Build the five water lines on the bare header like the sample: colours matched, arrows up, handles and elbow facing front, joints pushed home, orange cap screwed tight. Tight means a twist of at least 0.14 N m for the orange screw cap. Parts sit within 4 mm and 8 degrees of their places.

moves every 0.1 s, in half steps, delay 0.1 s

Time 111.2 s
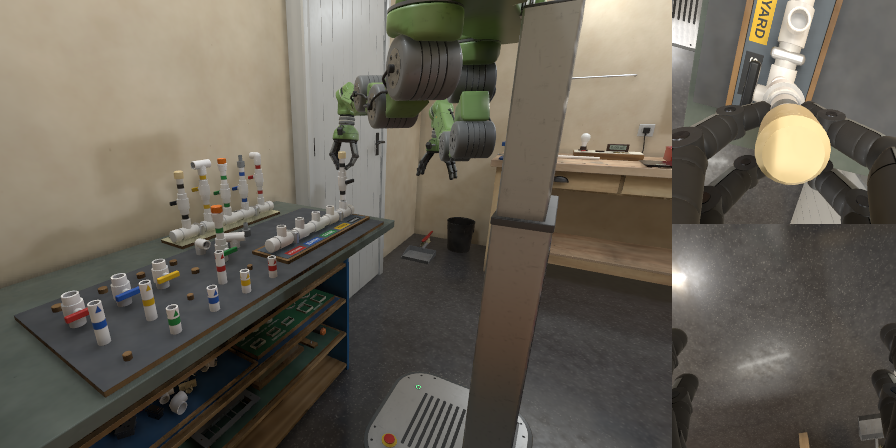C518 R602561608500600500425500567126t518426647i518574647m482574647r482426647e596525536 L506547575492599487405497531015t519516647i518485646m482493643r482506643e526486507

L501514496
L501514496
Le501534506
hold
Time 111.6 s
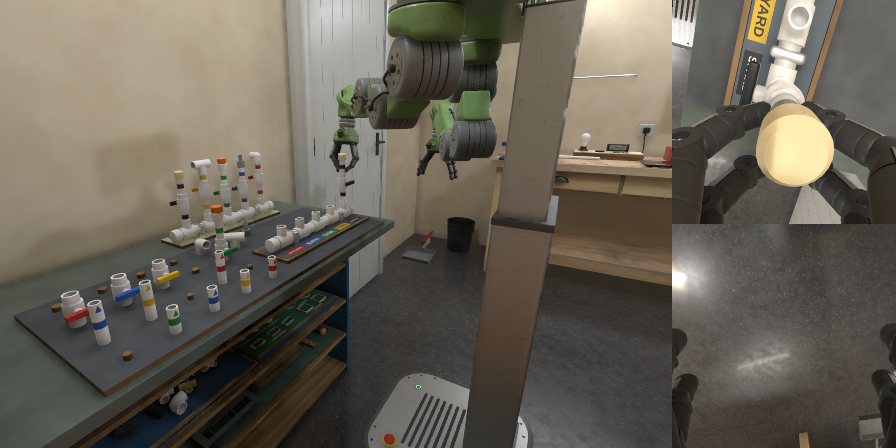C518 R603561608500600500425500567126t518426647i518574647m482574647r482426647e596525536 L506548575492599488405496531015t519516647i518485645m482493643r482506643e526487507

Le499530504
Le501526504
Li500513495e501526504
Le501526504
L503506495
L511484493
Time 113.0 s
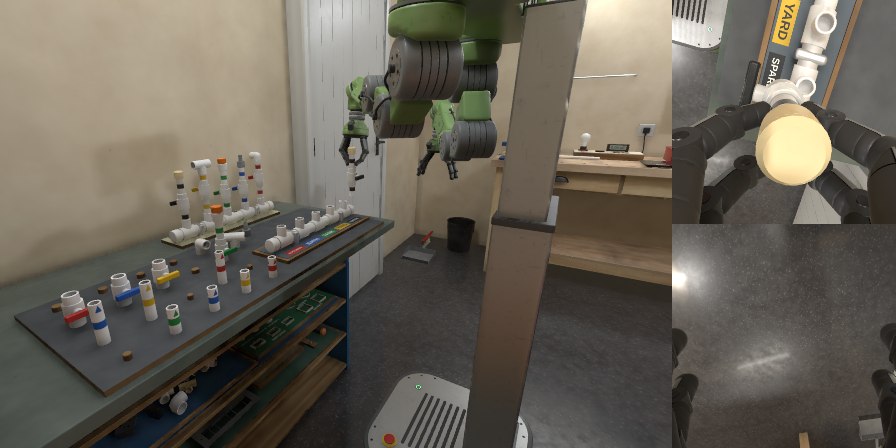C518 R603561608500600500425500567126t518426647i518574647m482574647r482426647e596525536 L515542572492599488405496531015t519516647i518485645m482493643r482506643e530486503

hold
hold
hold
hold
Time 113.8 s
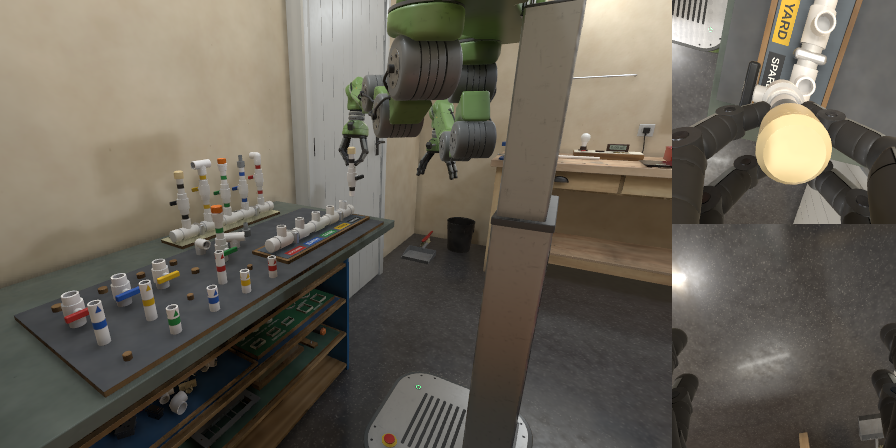C518 R602561608500600500425500567126t518426647i518574647m482574647r482426647e596525536 L514542572492599488405496531015t519516647i518485645m482493643r482506643e530486503

L482500503498500500500
L461504510497500503500
L455512511
L467520507
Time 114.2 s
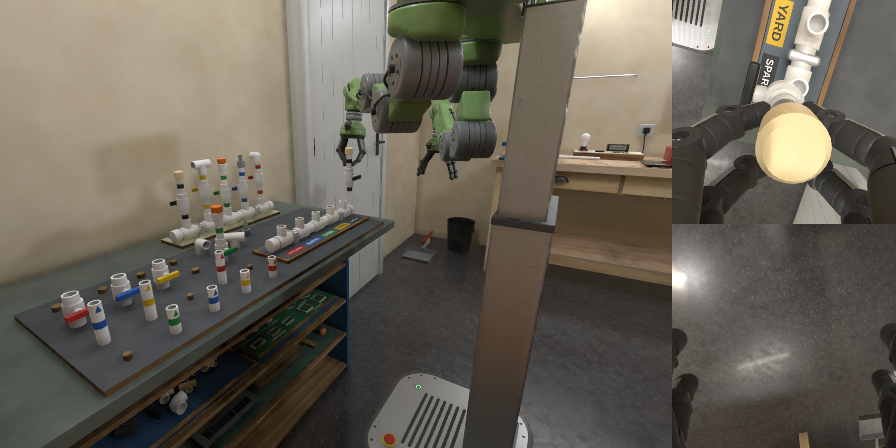C518 R603561608500600500425500567126t518426647i518574647m482574647r482426647e596525536 L511543574492599486405496531015t519516647i518485645m482493643r482506643e528485506

L482520501
L493514498
L501512496
L503512495
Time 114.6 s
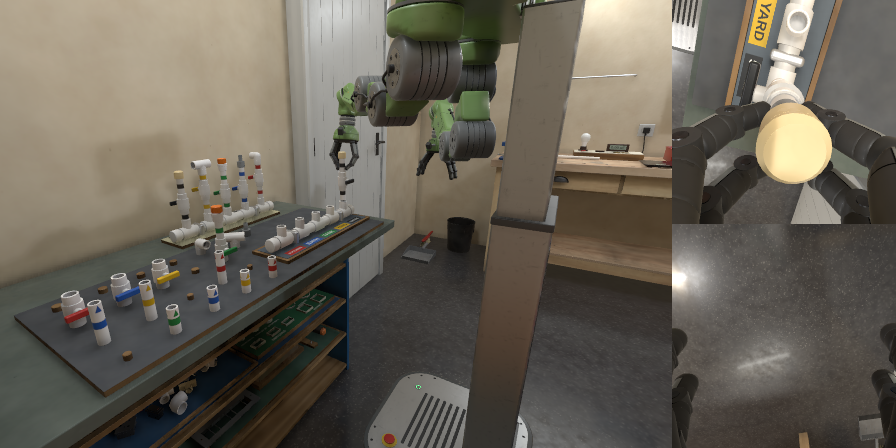C518 R602561608500600500425500567126t518426647i518574647m482574647r482426647e596525536 L506547575491599486405496531015t519516647i518485645m482493643r482506643e526486508

L503512495
L501512496
Le500530506
L501500496
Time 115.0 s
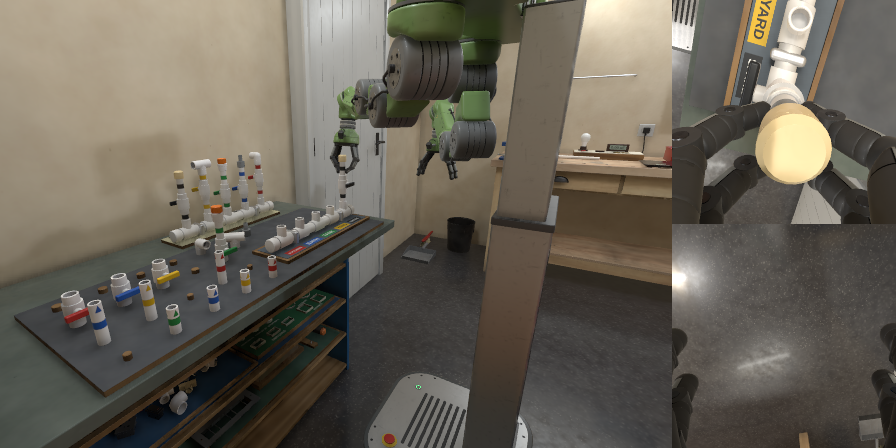C518 R602561608500600500425500567126t518426647i518574647m482574647r482426647e596525536 L506550575491599486405496531015t519516647i518485645m482493643r482506643e526488508

hold
hold
hold
L501500496
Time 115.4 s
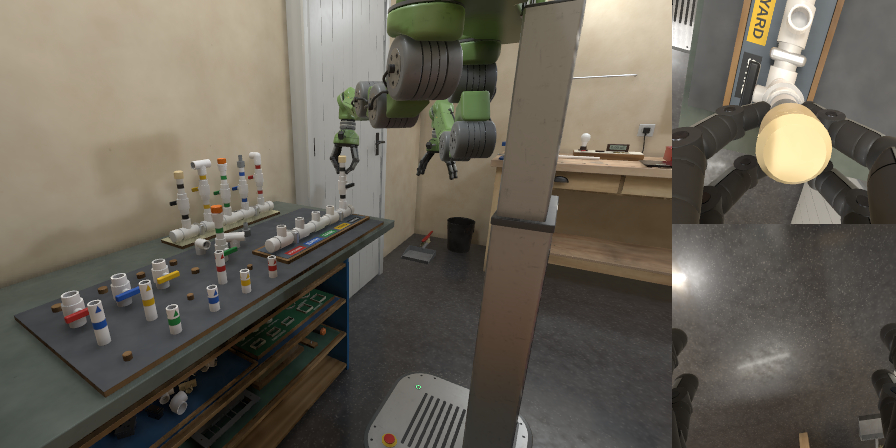C518 R602561608500600500425500567126t518426647i518574647m482574647r482426647e596525536 L506550575491599486405496531015t519516647i518485645m482493643r482506643e526489508

L501506496
L501512496
L500512494
L500510494
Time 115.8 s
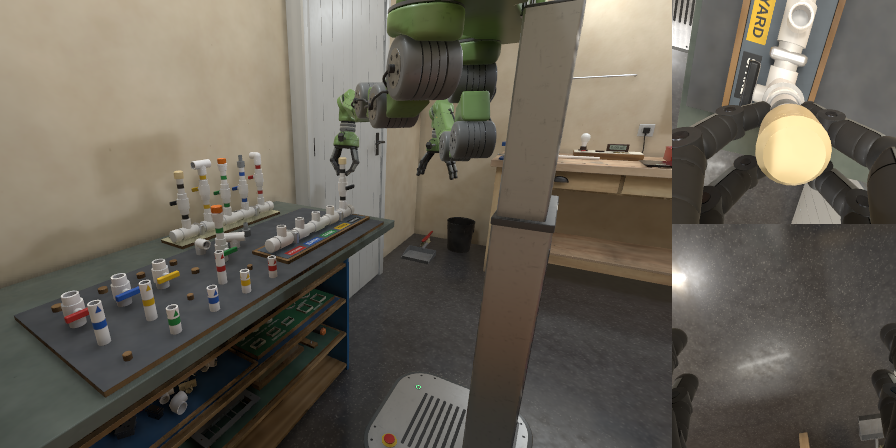C518 R602561608500600500425500567126t518426647i518574647m482574647r482426647e596525536 L506552575491599486405496531015t519516647i518485645m482493643r482506643e526490508

L500514494
L501518496
L501520496
L501524496t500489496i500512497
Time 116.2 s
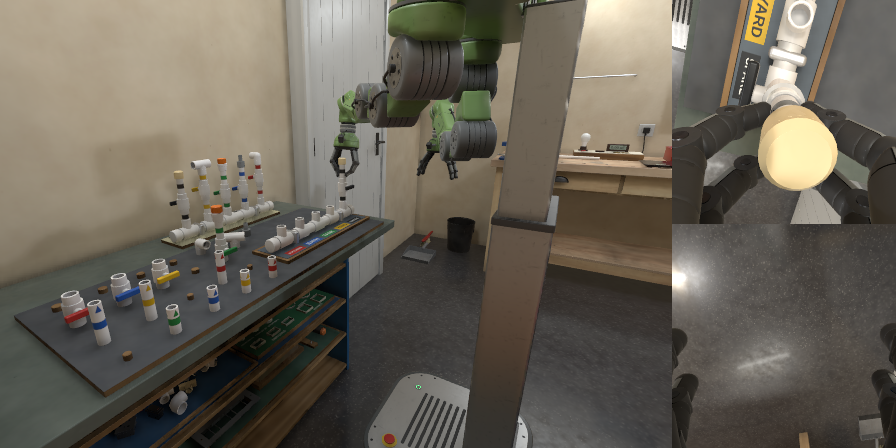C518 R603561608500600500425500567126t518426647i518574647m482574647r482426647e596525536 L506553575490599486405495531015t519516647i518486645m482493643r482506643e526491508

L500528494
L500528494
hold
hold
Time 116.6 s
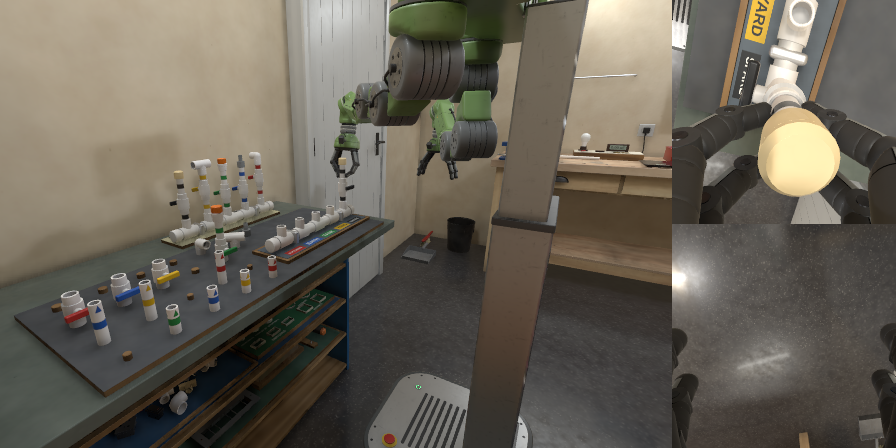C518 R603561608500600500425500567126t518426647i518574647m482574647r482426647e596525536 L506554575490599486405495532015t519517647i518486644m482493643r482506643e526491508

hold
L499530494
L499532494
hold
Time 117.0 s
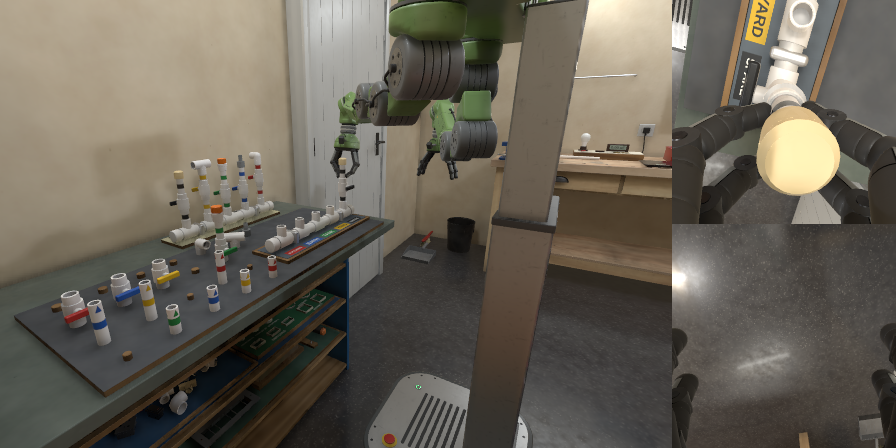C518 R603561608500600500425500567126t518426647i518574647m482574647r482426647e596526536 L506554575490599486405495532015t519517647i518486644m482493643r482506643e526491508

Le500538500
L497532497
hold
Lt499489496i500510499m500502499r500499499
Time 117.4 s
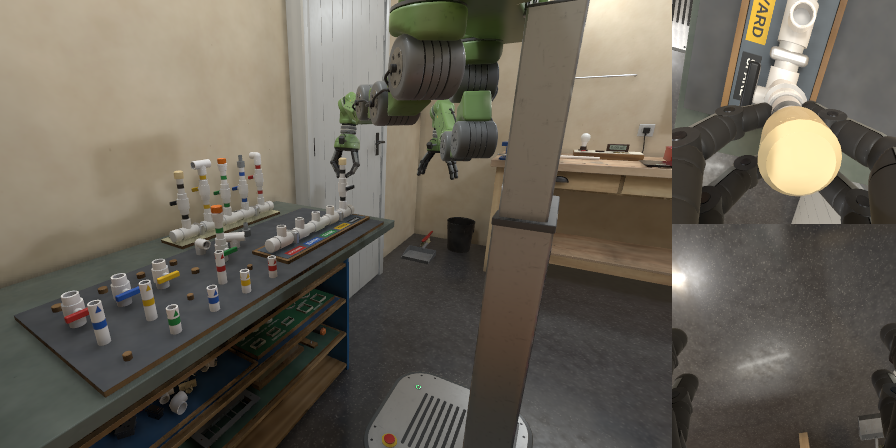C518 R603561608500600501425500567126t518426647i518574647m482574647r482426647e596526536 L506554575490599486405495532015t519517647i518486643m482493643r482506643e526492508

Lt499490497i500508500m500501500r500499500
L501532496
L504532493t500491497i500507501m500499501r500501501
Le503536495
Le501532498
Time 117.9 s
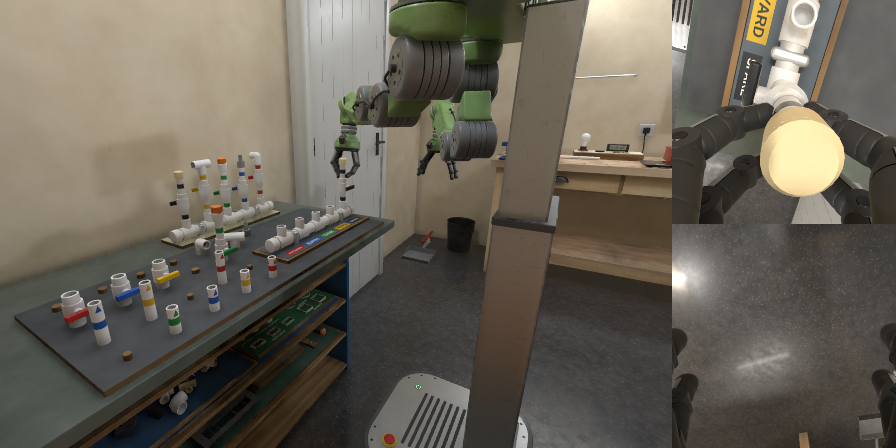C518 R603561608500600500425500567126t518426647i518574647m482574647r482426647e596526536 L507554575490599486405495531015t519519648i518487643m482493644r482508644e526493508

hold
hold
Lt500492498i500504501
Lt500497499i500501500
Lt500501500i500499500m500499500
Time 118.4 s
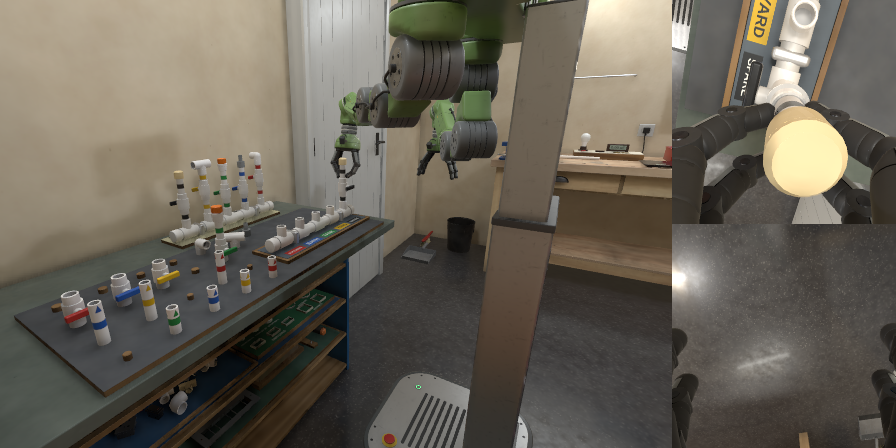C518 R603561608500600501425500567126t518426647i518574647m482574647r482426647e596525536 L507554575490599486405495532016t519519648i518488643m482492644r482508644e527494508

Lm500498500r500502500
Lt500501500i500499501m500497500r500503500
L502522493500500498500t500502500i500498501m500497500r500504500
L502522493t499505500i500493502m500492501r500508501
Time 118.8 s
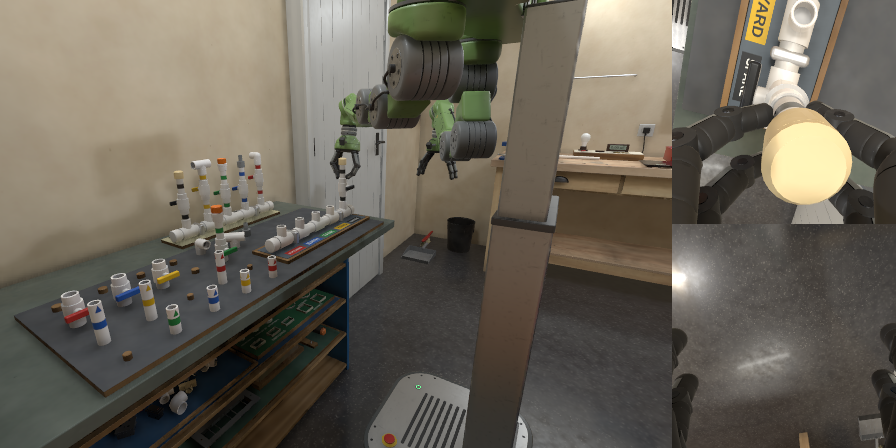C518 R602561608500600500425500567126t518426647i518574647m482574647r482426647e596525536 L507556575490598486405495532021t519523647i518486642m482490644r482510644e527494508

Lt499508499i500482505m500484502r500516502
Lt499511499i500474505m500482502r500518502
Lt500507499i500485502m500486501r500514501
Lt500501500i500496501
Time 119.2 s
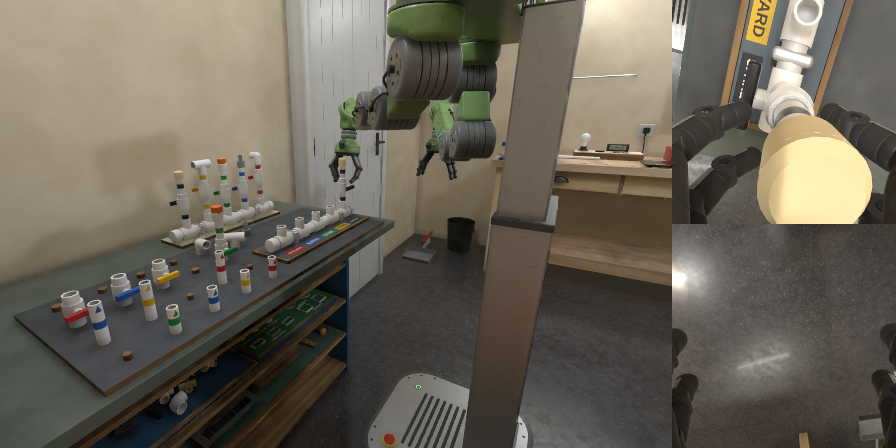C518 R602561609500600500425500567126t518426647i518574647m482574647r482426647e596525536 L507558575491598485405496532051t518534647i518466646m482474646r482526646e527496508

Lt500498500i500504500m500496500
L500496494t500498500
L497482486
L494468475t500499500e497516482
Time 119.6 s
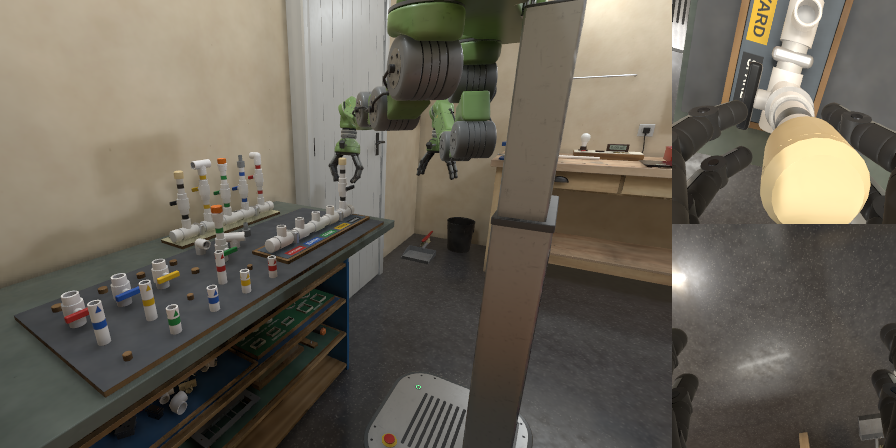C518 R602561608500600500425500567126t518426647i518574647m482574647r482426647e596525536 L507558575491599486405496532049t518533647i518468647m482469646r482531646e527496507

L488464452
L480468431
L478474421
L479480427r500501500
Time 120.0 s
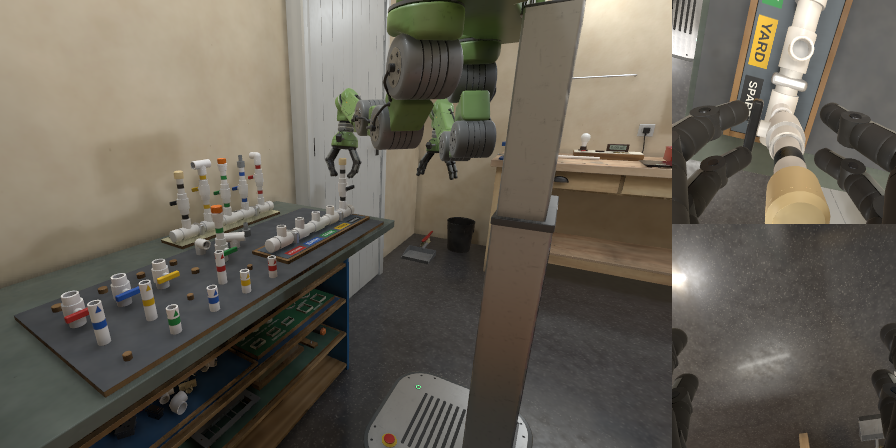C518 R602561608500600500425500567126t518426647i518574647m482574647r482426647e596525536 L503551565490599487405495532048t518532647i518468646m482469646r482531646e526502500

L482488439
L486492454
Re500504502 L493496473e497486482
hold
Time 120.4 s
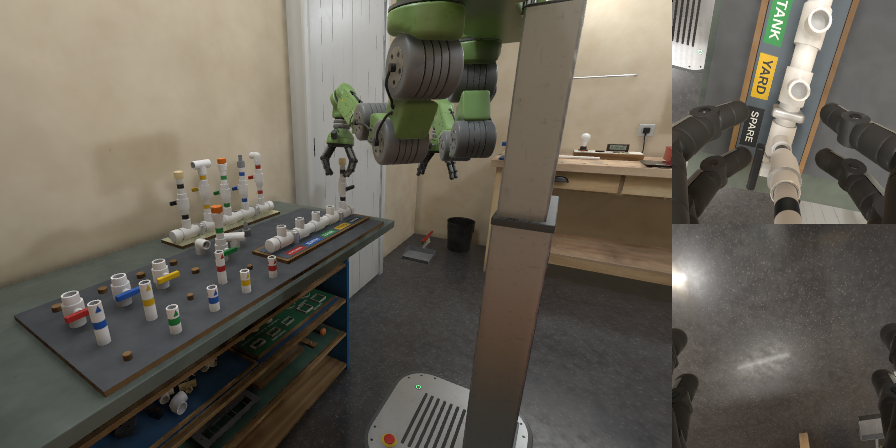C518 R602561608500600500425500567126t518426647i518574647m482574647r482426647e596525536 L500548554490599487405495532048t518532647i518468646m482469646r482532646e525504490

L501498496
hold
L497498495500498500500t500498500i500502500m500502500r500498500
L475506482502486500500t500495499i500507499m500507499r500493499
